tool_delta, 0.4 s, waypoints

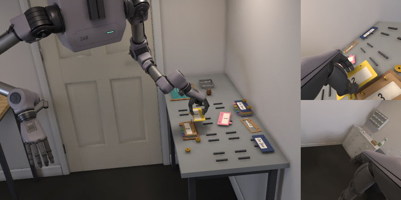R -449 681 982, 0 100 0, 53 0 -85, 96, tips 15 -12 123, 26 105 124, 5 106 125, -16 106 122, -40 102 103. L 183 820 1463, -1 100 0, -100 -1 -5, 41, tips 14 -18 124, 23 -72 125, 5 -75 126, -12 -42 56, -28 -40 51. Base. Camera 1709, -4 45 89, 100 8 0

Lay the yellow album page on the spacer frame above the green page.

R500500500500500500500 L533485500500500500485t502483496i499508498m500508497r500500500l500500500
